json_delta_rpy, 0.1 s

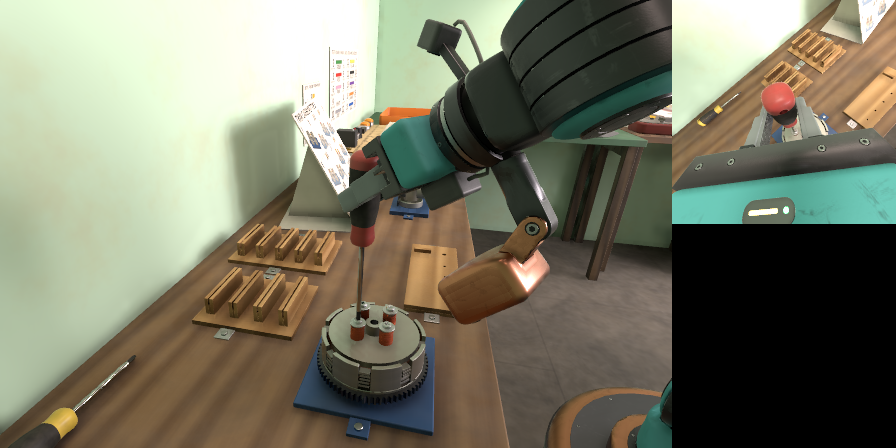R 639 373 241, 71 -36 -60, -45 -89 0, 33. Camera 532 744 371, 32 -86 -39, -93 -36 1

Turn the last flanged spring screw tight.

{"arm": {"position": {"x": 0.1, "y": -0.1, "z": 3.0}, "rotation": {"roll": 0.0, "pitch": 0.0, "yaw": 0.8}, "grip": 0.00}}
